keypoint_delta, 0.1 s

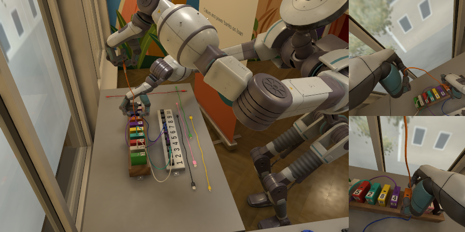R -182 775 988, -4 92 -38, -100 -4 2, 22, tips 24 29 133, 25 88 135, 9 54 93. L -179 450 865, 0 100 0, 99 0 15, 0, tips 24 -46 133, 28 -68 135, 9 -56 79. Base. Camera 880, 0 61 79, 100 0 0

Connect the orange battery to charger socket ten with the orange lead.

R499468500504500500495500500t500500500i500500500m499500500 L500500500505499501496499499t505477486i505522483 B500500500
